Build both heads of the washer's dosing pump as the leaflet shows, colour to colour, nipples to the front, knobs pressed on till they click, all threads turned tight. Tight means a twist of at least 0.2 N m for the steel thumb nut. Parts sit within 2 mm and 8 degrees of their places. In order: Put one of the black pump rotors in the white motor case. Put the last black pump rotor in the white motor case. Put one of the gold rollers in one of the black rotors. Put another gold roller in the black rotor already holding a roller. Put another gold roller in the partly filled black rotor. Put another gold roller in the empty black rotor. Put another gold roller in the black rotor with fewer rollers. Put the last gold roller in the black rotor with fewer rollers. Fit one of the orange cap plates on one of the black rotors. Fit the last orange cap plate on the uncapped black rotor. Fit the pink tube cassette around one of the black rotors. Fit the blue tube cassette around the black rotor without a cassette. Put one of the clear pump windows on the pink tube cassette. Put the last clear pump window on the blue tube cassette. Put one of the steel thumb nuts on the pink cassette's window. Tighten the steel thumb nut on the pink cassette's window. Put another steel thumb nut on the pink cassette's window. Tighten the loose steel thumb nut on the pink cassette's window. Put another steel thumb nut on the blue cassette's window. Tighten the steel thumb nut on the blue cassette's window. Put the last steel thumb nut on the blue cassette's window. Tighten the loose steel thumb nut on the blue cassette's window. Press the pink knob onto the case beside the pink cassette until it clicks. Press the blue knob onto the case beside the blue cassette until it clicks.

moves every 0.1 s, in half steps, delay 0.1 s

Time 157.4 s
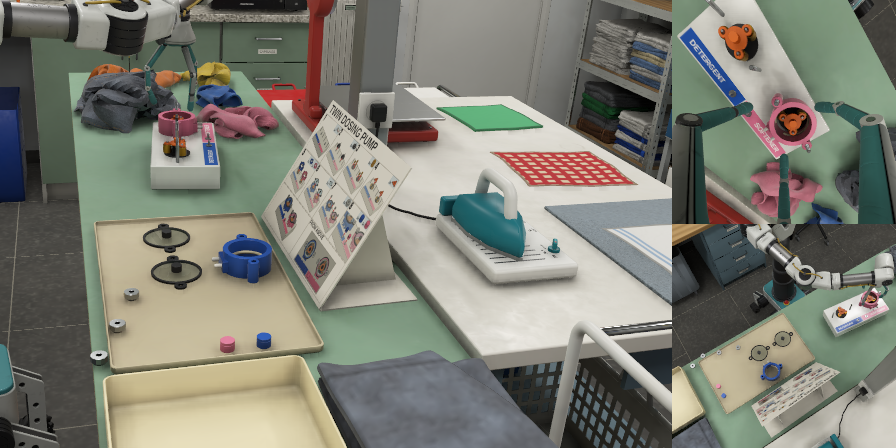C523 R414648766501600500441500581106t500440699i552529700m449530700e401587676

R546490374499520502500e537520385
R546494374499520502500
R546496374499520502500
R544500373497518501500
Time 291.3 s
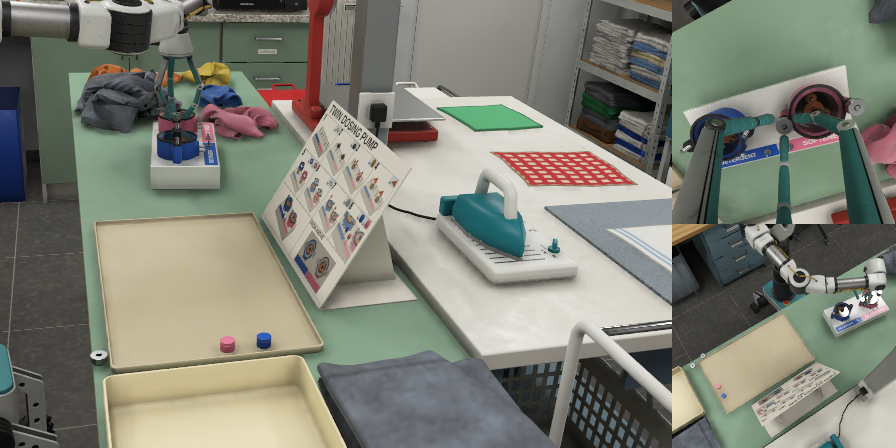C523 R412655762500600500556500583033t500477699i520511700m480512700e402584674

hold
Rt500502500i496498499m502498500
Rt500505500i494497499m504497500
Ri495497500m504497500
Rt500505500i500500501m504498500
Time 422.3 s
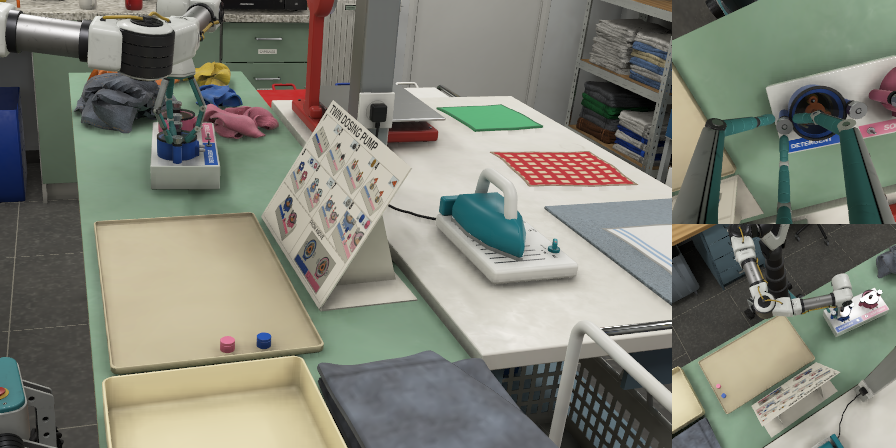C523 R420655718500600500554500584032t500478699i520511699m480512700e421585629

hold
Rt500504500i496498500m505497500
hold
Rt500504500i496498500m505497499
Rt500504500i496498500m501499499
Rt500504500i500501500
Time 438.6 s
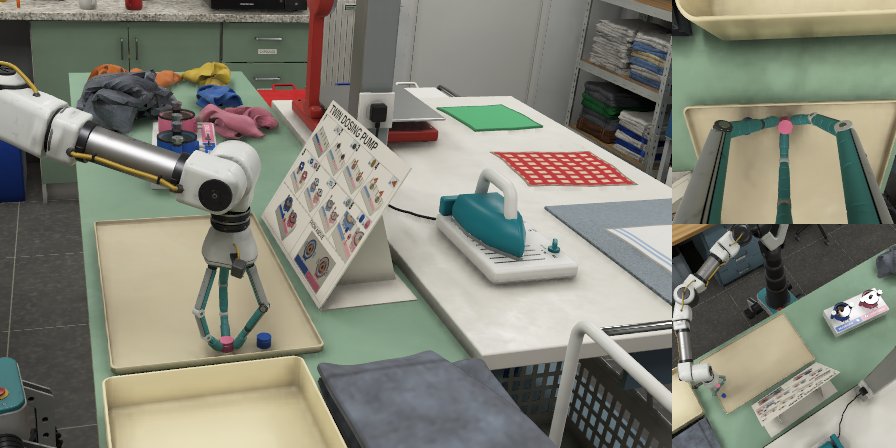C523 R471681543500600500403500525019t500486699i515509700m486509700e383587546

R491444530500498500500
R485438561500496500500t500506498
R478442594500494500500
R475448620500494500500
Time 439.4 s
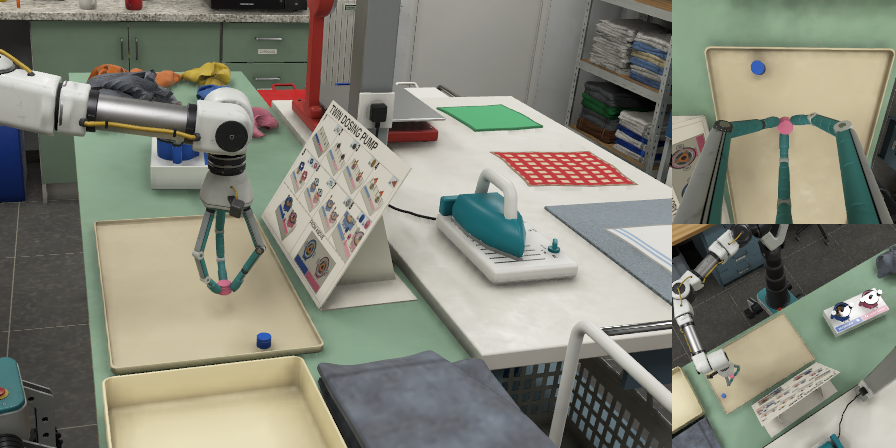C523 R466666571500600500402500520019t500486699i515509700m486508700e381582544

R472468640502494501500
R472470640502494501500
R472472640502494501500
R472472640500494500500
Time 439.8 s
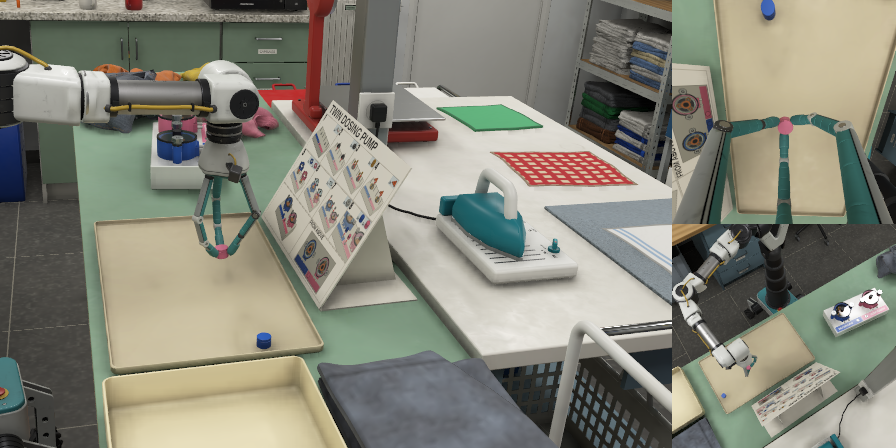C523 R462661595500600500401500516019t500486699i515509700m486508700e387584548

R472474640499494502500
R471474641500494500500
R471476641502494501500
R471476641502494501500i490496496
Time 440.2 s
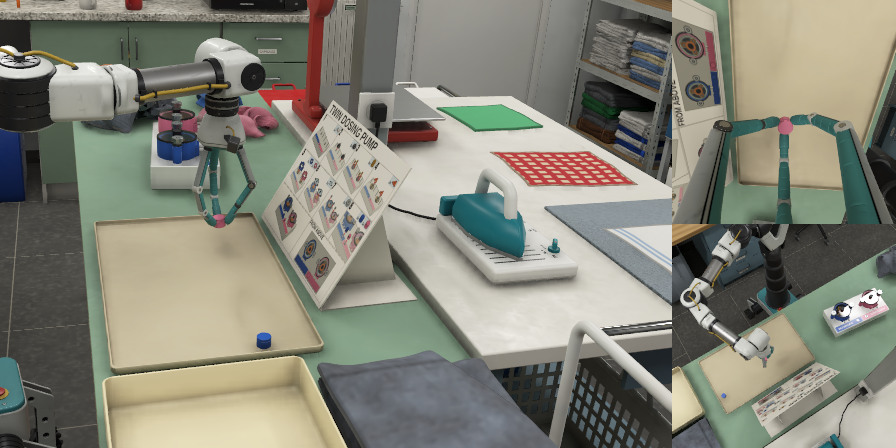C523 R458657618500600500401500513019t500486699i515509700m486508700e395587557

R472478640502494501500
R472478640500492500500e556514578
R472480640e556508585
R471478641500494500500
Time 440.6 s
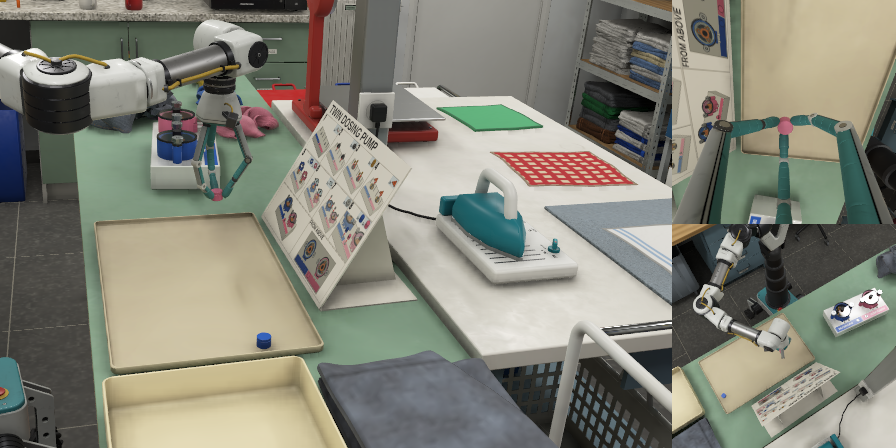C523 R453654642499600500400499509019t500486699i515509699m486508700e405590571

R471480641500494500500i491496497m510496496
R471482641500494500500
R472482640500494500500
R471484641501494498500
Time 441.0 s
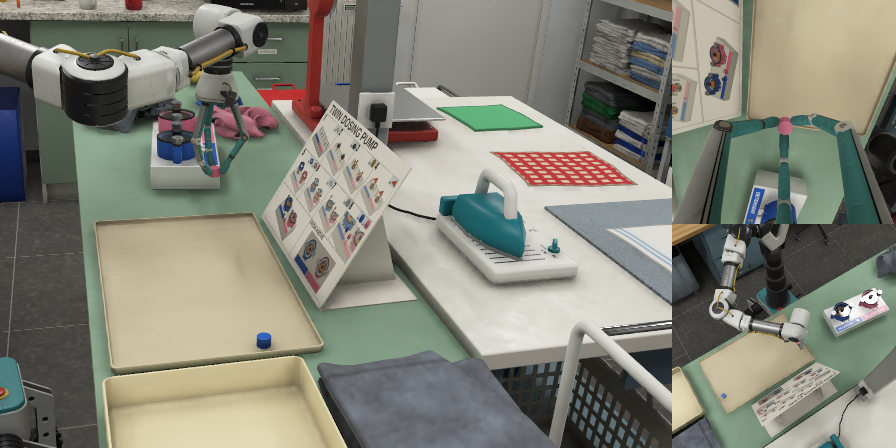C523 R449651666499600500400499506019t500486699i515510699m486509699e414591589

R471482641501494498500
R469484640501494498500
R471484641501494498500
R472486640501494498500
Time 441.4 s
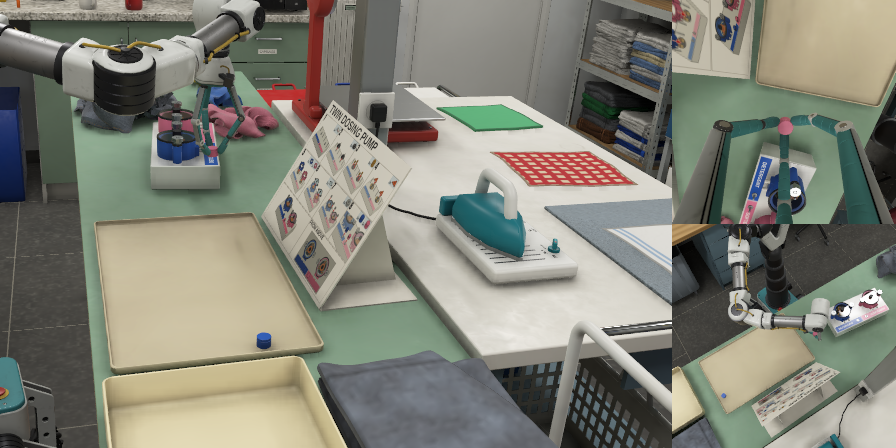C523 R445649690499600500400499502019t500486699i515510699m486509699e419591609

R471488641500494500500
R471488641500494500500
R471488641501494498500
R471490641501494498500
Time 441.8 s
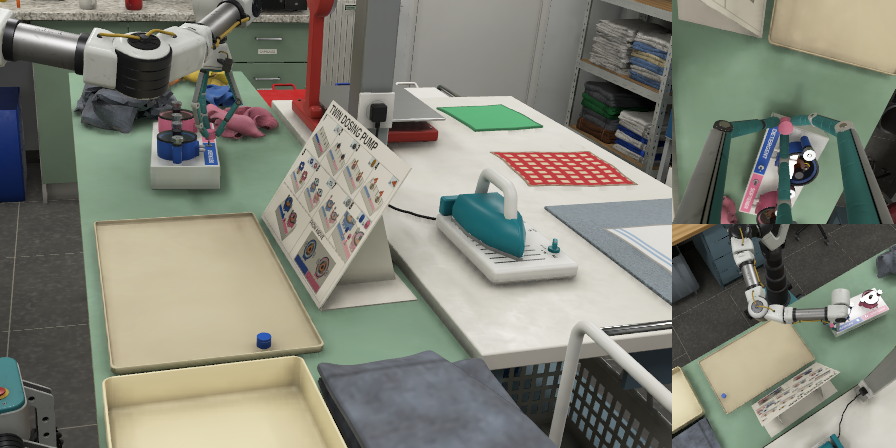C523 R440647714499600500400499499019t500486699i515510699m486509699e420590632

R472492640501494498500
R471494641501494498500
R471498641501494498500
R471500641503494499500
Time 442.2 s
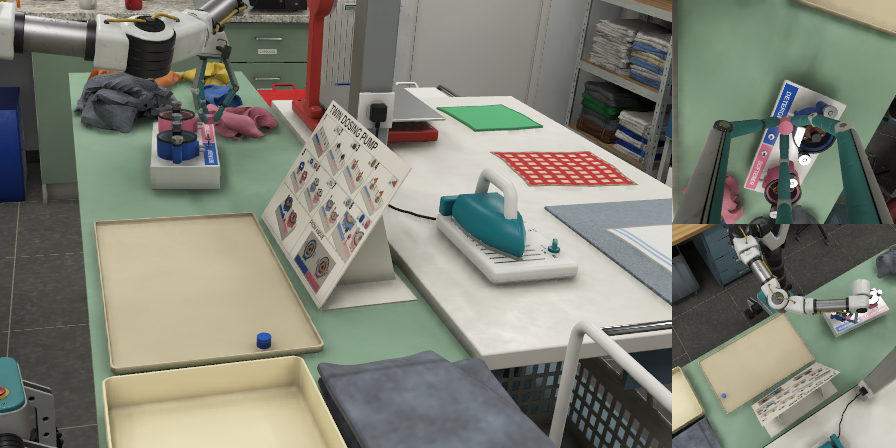C523 R436646738499600499400499495019t500486699i515510699m486509699e415586656

R473508631501494498500
R476516618501494498500
R480536588502494497500
R488562551
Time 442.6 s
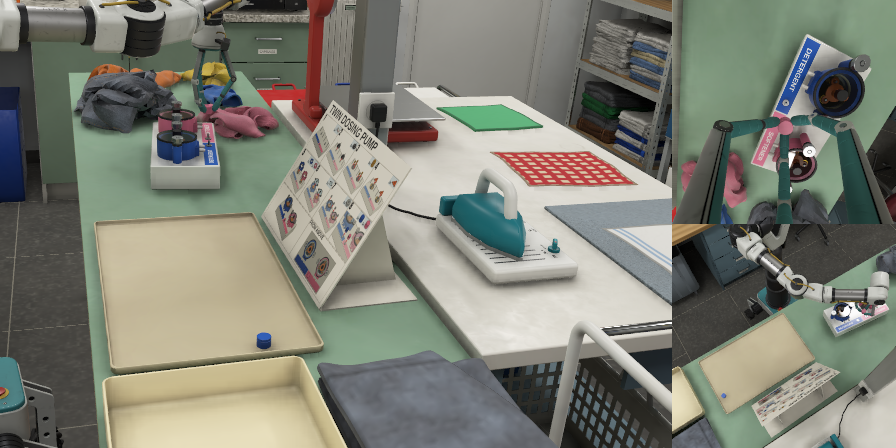C523 R432648760499600499400499491019t500486699i515510699m486509699e404583677

R495576520
R498572503
R498550499
hold
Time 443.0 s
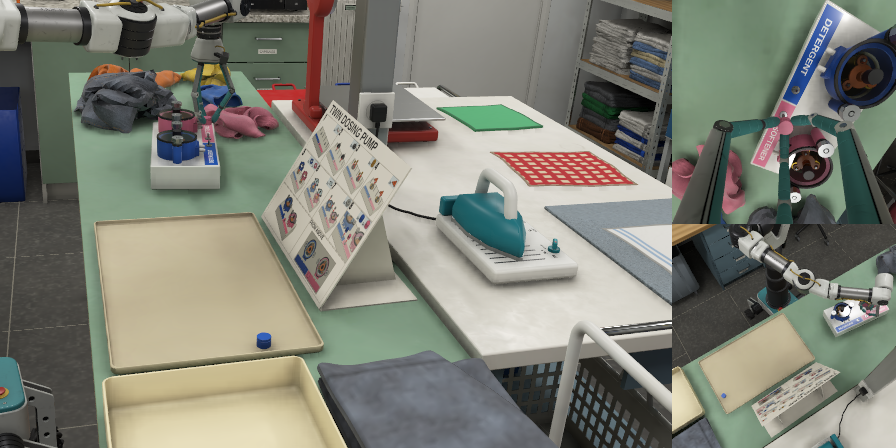C523 R431660764500600500400500490019t500486699i515510699m486509699e402588679

hold
R497500501
hold
hold
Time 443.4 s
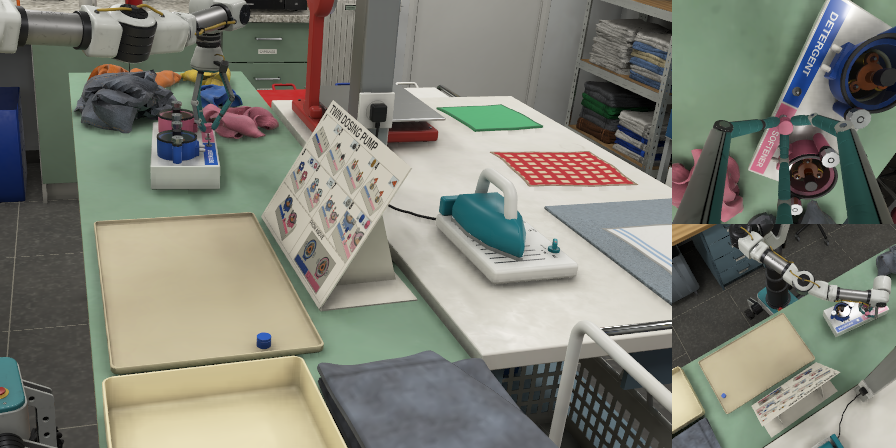C523 R432662764500600500400500490019t500486699i515510699m486509699e402589679

R499500502
R502502501
R502506501
R500510500
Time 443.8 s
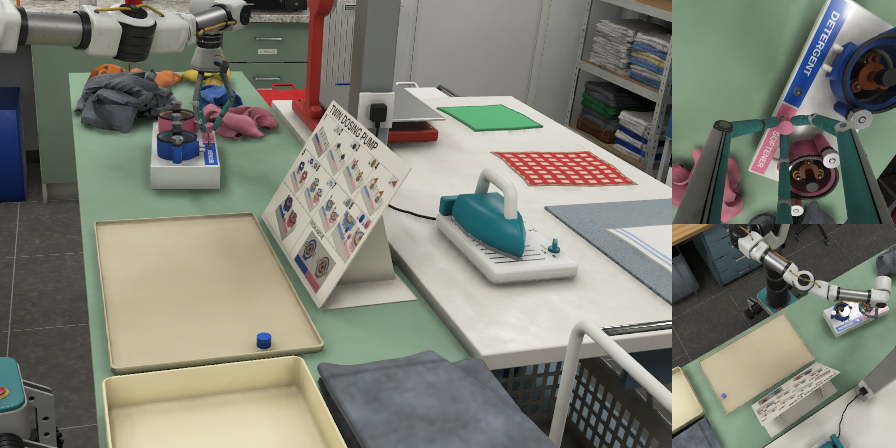C523 R432663764500600500400500490019t500486699i515510699m486509699e401589680

hold
R497504501
hold
Ri491495497m510496497
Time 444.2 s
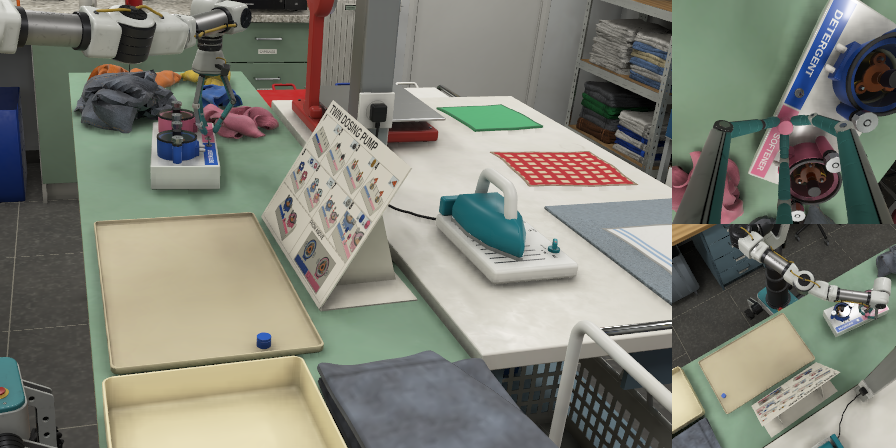C523 R432664764500600500400500490019t500486699i515510699m486509699e401590680

hold
hold
hold
hold
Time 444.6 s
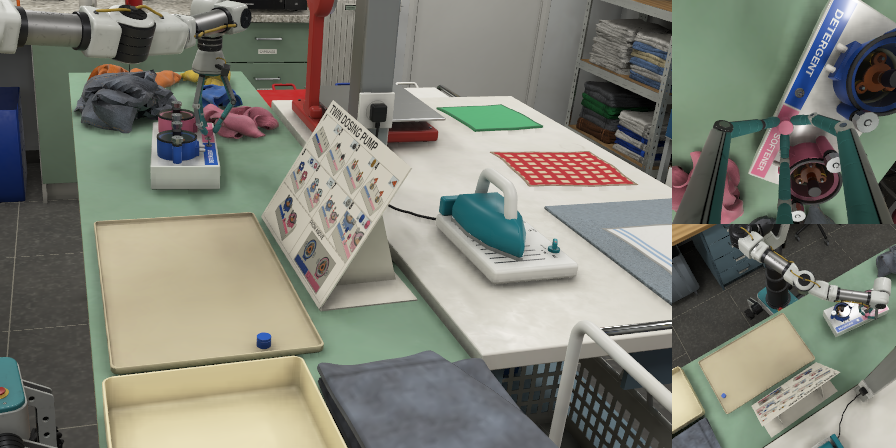C523 R432664764500600500400500490019t500486699i515509699m486509699e401590680

R497500498
hold
hold
hold
Rt500505499i490496497
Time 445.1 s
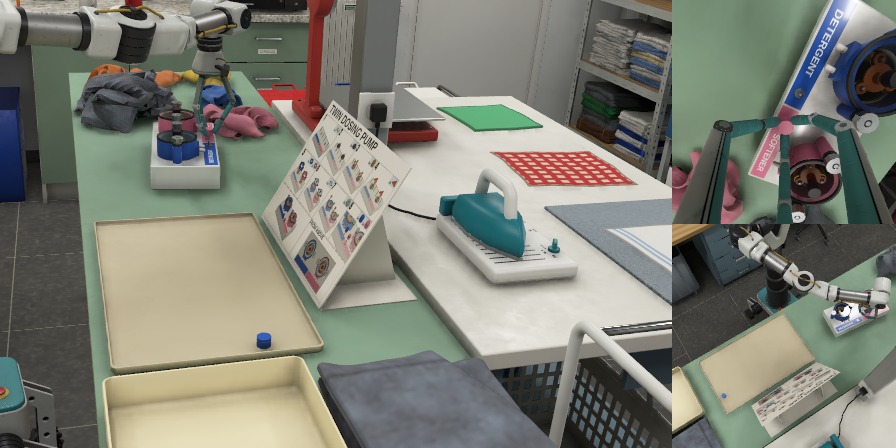C523 R432665764500600500400500490019t500486699i515509699m486509699e401590680

hold
hold
hold
R497502501t500509497i484493495m514492495
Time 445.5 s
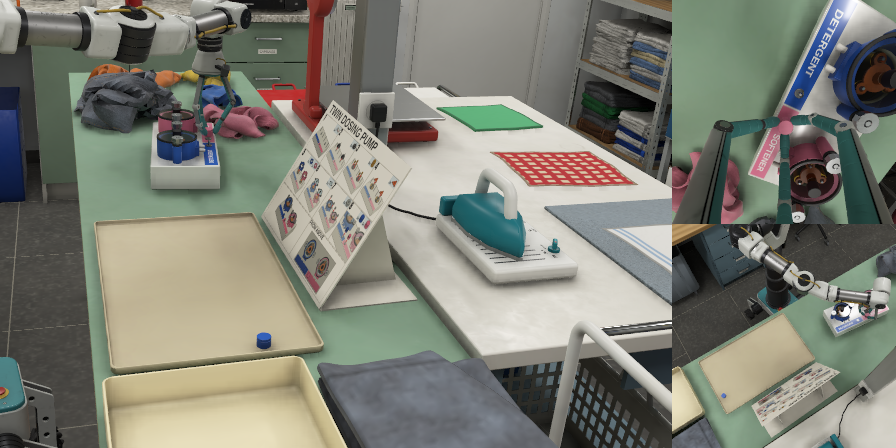C523 R432665764500600500400500490019t500486699i515509699m486509699e401590680

R497508501t500513495i479490492m519489493
R496514500t500513495m520489492
R496514500i480489492
R496512500i480488492
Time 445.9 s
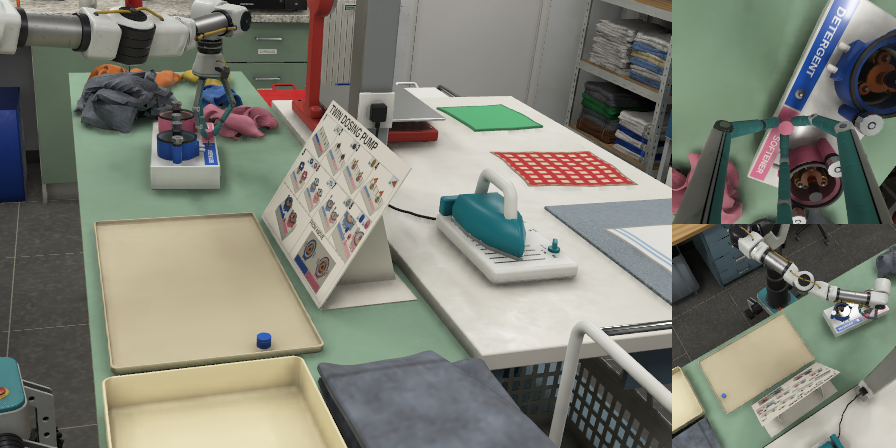C523 R432666764500600501400500490017t500487699i514510699m487508699e401591680

R497512498
R497514498
R498516499
R498518499
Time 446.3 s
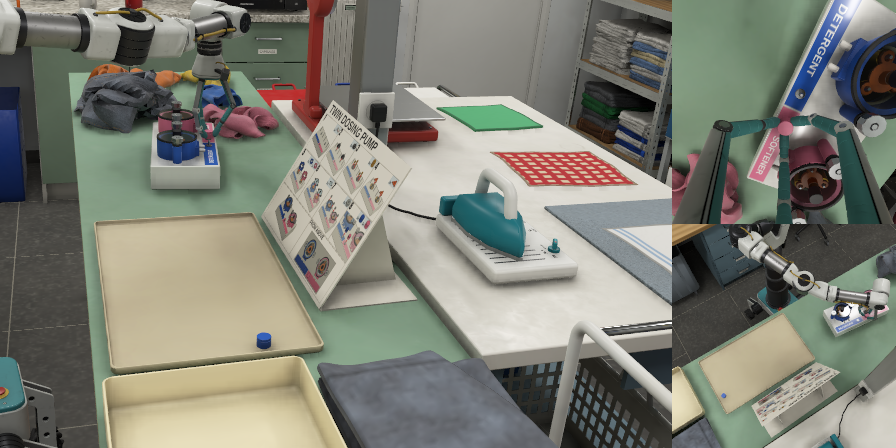C523 R432667764500600501400500490017t500487698i514509698m487508698e401591680

R498518499497500501500
hold
Ri481489493m519491494
R497508498
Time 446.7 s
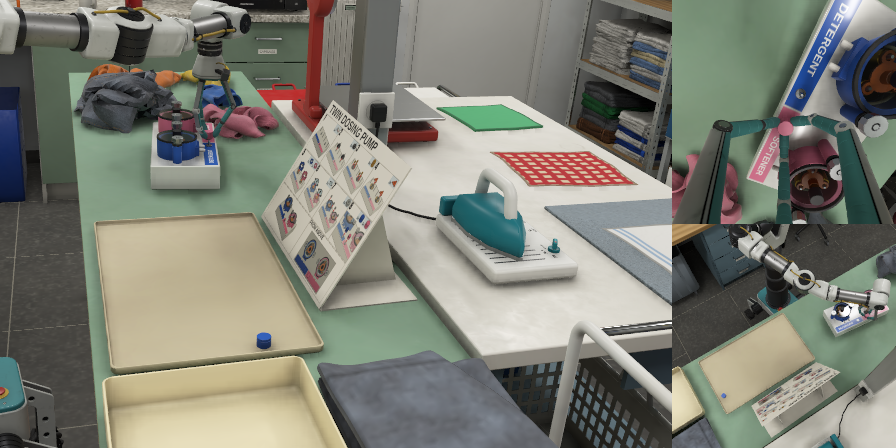C523 R432667764500600500400500490017t500487698i514509698m487508698e400591681

R497500498
R497494498
R497490498
R497490498i481488492m520491493
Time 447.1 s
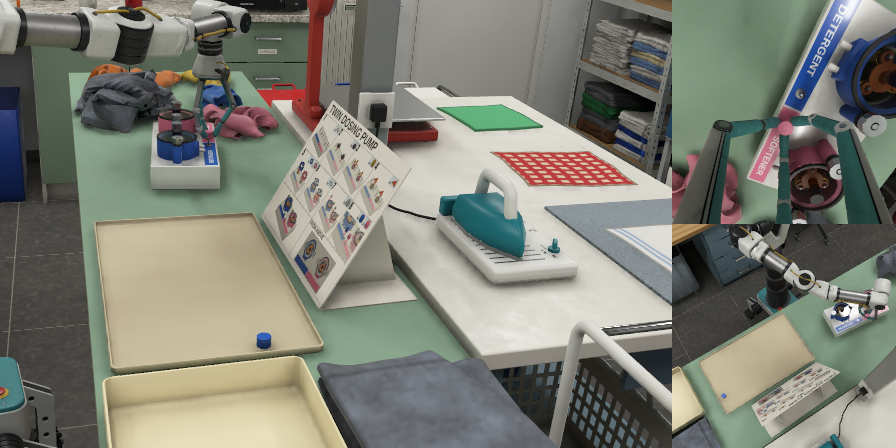C523 R432667764500600500400500490017t500487698i513509699m487508699e400591681

hold
hold
Rt500506498i490494496m511495496
Rt500499500i499500500m500499500
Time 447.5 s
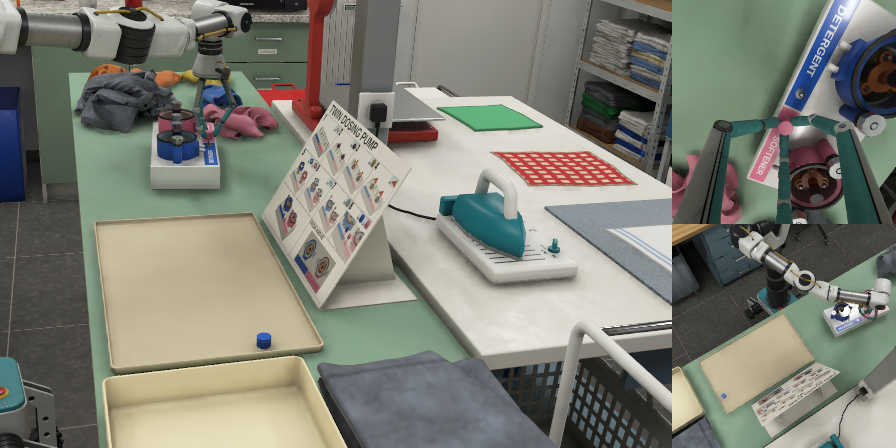C523 R432667764500600500400500490018t500487699i514510699m486508699e401591680

Ri501500500m499500500
R497492498t500499500i501500500m499501500
Rt500498500i501500500m499501500
Rt500498500i502501500m499501500
